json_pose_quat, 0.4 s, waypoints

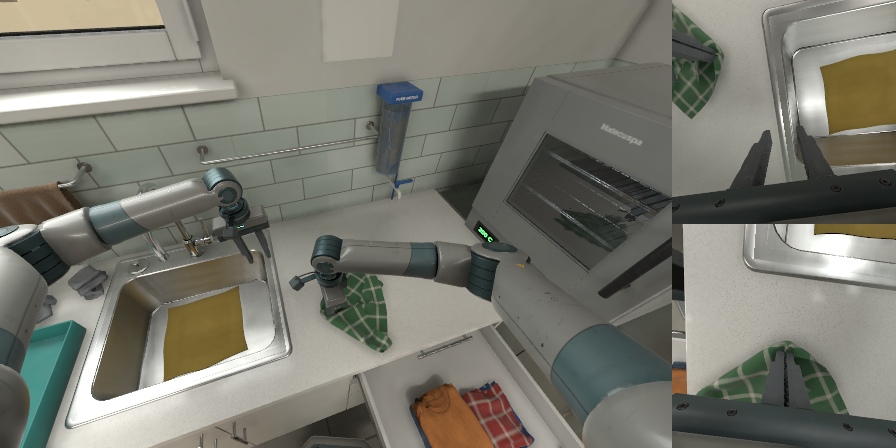R 504 43 943, 0 0 -100, 94 34 0, 2. L 602 259 1056, 4 -10 -99, -37 92 -11, 40. Base. Head 3 45. Camera 138 7 1669, 70 4 -71, 5 -100 0
{"right": {"position": [0.504, 0.043, 0.943], "rotation": [0.001, -0.575, -0.818, 0.001], "gripper": 0.002}, "left": {"position": [0.602, 0.259, 1.056], "rotation": [0.009, -0.188, 0.981, -0.053], "gripper": 0.040}, "base": [0.000, 0.000, 0.000], "head": [0.054, 0.784]}

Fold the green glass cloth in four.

{"right": {"position": [0.500, 0.052, 0.943], "rotation": [0.001, -0.574, -0.819, 0.000], "gripper": 0.000}, "left": {"position": [0.605, 0.259, 1.055], "rotation": [0.007, -0.171, 0.984, -0.051]}}
